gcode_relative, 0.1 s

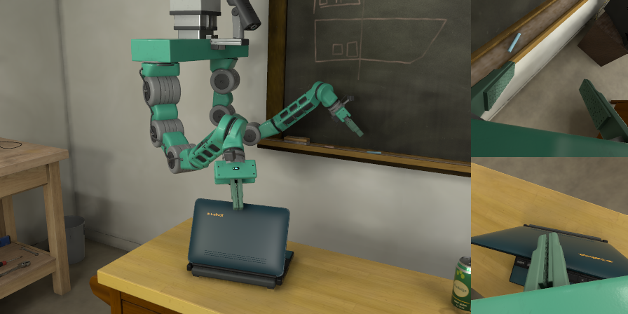R 558 -632 183, 40 -52 -76, -79 -61 0, 2. L 574 434 214, 59 35 -73, 51 -86 0, 104. Base. Camera 1112 -1634 634, -47 84 -26, 87 49 1

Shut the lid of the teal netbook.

T1 G91 G1 X-3.8 Y16.1 Z-9.1 A-0.6 B-0.8 C0.1 S6.2
